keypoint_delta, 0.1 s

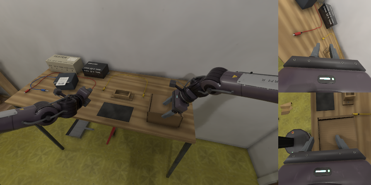R 131 503 394, -54 84 11, 20 -1 98, 74. L -283 488 498, 1 47 88, 61 -70 37, 32. Base. Head 13 44. Camera 616, 0 70 72, 100 0 0

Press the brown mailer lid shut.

R500492501500499499501500499 L452507516492495503505503499 B500500500
